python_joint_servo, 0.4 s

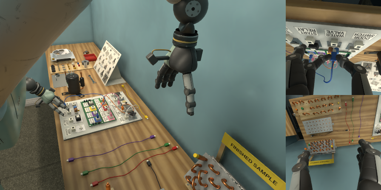R joints 141 20 -128 93 -72 46 65, 540 -147 522, 0 0 -100, 0 100 0, 126, tips 0 -75 145, 23 74 147, 0 74 147, -23 74 147. L joints 101 141 -146 106 -12 7 -40, 201 565 88, 66 0 -75, -4 100 -4, 9, tips 0 15 144, 23 -77 145, 0 -12 145, -23 -77 146. Torso joints 926. Base. Camera 262 -539 807, 34 78 -53, 93 -38 5
right.servo_j([2.455, 0.345, -2.226, 1.627, -1.251, 0.799, 1.135])
right.gripper.move(0.126)
right.move_thumb(0.000, -0.075, 0.145)
right.move_index(0.023, 0.074, 0.147)
right.move_middle(0.000, 0.074, 0.147)
right.move_ring(-0.023, 0.074, 0.147)
left.servo_j([1.766, 2.462, -2.554, 1.857, -0.215, 0.128, -0.702])
left.gripper.move(0.009)
left.move_thumb(0.000, 0.015, 0.144)
left.move_index(0.023, -0.077, 0.145)
left.move_middle(0.000, -0.012, 0.145)
left.move_ring(-0.023, -0.077, 0.146)
torso.move(0.926)
base.move(0.000, 0.000, 0.000)

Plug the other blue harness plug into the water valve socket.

right.servo_j([2.454, 0.343, -2.226, 1.625, -1.251, 0.800, 1.134])
left.servo_j([1.771, 2.423, -2.554, 1.848, -0.257, 0.095, -0.672])
left.gripper.move(0.000)
left.move_thumb(0.000, -0.004, 0.135)
left.move_middle(0.000, 0.018, 0.127)
left.move_ring(-0.023, -0.076, 0.145)
